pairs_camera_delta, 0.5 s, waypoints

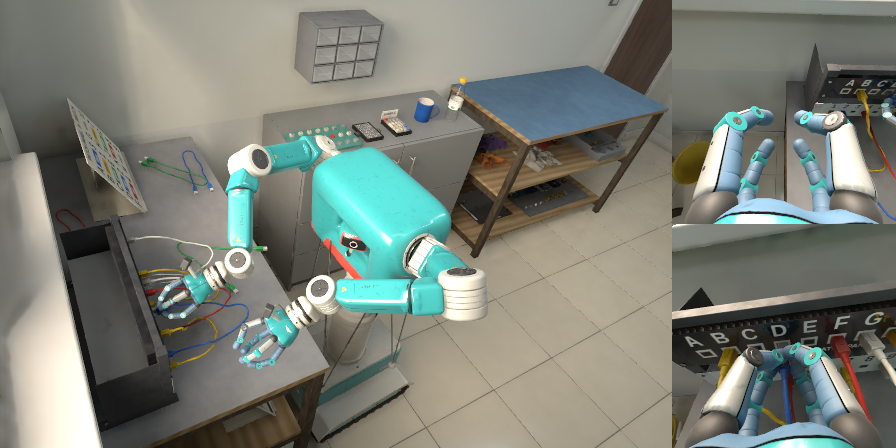R -426 205 1190, -85 49 -18, -16 10 98, 5, tips 0 -3 121, 6 0 122, 0 15 122, -15 0 122. L -195 280 1043, -81 59 -4, -58 -80 -16, 36, tips 0 24 123, 25 0 123, 0 -25 123, -25 0 123. Base. Camera 1164, 14 -74 -66

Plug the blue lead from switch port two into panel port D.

R: position x=-6 y=+2 z=-2 rotation rx=+0.1 ry=-0.1 rz=+0.0 grip=-5 thumb thumb_x=+0 thumb_y=+21 thumb_z=-18 index index_x=-34 index_y=+0 index_z=-33 middle middle_x=+2 middle_y=-35 middle_z=-30 ring ring_x=+33 ring_y=+2 ring_z=-24 | L: position x=+0 y=+0 z=+0 grip=-1 thumb thumb_x=+0 thumb_y=+0 thumb_z=+0 index index_x=+0 index_y=+0 index_z=+0 middle middle_x=+0 middle_y=+1 middle_z=+0 ring ring_x=+1 ring_y=+0 ring_z=+0 | base forward=+0 left=+0 turn_left=+0.0
